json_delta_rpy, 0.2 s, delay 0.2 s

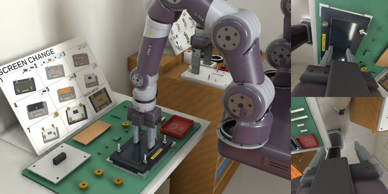R 345 -187 177, 0 0 -100, 0 -100 0, 94. L 357 192 53, 0 0 -100, 100 1 0, 42. Base. Camera -127 947 682, 47 -75 -47, -84 -54 1

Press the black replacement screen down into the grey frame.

{"left": {"position": {"x": 0.3, "y": 1.0, "z": -2.0}}}
